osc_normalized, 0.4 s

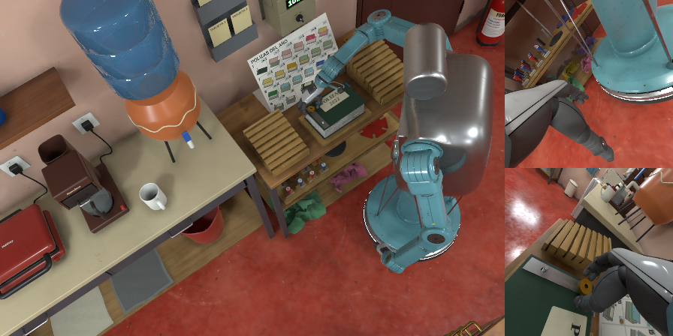R 520 -128 836, 0 0 -100, 81 58 1, 43, tips 14 18 124, 24 75 126, 7 76 126. L 104 322 407, -8 12 -99, -57 81 14, 96, tips 15 12 123, 21 -106 124, 4 -106 125. Base. Camera 210 914 2327, 28 -41 -87, -94 -28 -17

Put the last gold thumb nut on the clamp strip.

[-0.004, 0.000, 0.146, 0.000, 0.000, 0.000, 0.11, 0.004, 0.006, 0.000, 0.000, 0.000, 0.000, 0.000, 0.000, 0.000, 0.000, 0.000, 0.000, 0.000, 0.000, 0.000, -1.00, 0.000, 0.000, 0.000, 0.000, 0.000, 0.000, 0.000, 0.000, 0.000, 0.000, 0.000, 0.000]
